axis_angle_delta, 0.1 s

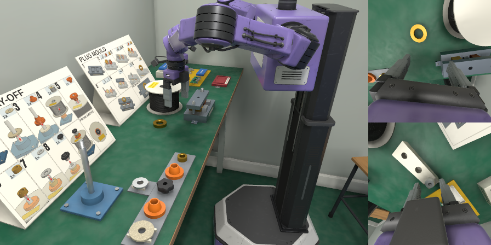R 457 -278 66, 0 0 -100, 72 -70 0, 50. L 433 91 110, 0 0 -100, -53 -85 0, 94. Base. Camera 340 1093 553, 6 -88 -48, -100 -6 -1

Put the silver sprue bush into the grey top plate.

right position: 0.0 0.0 0.0
left position: 4.0 1.3 0.0; rotation: 0.00 0.00 1.00 21.5
base: 0.0 0.0 0.0
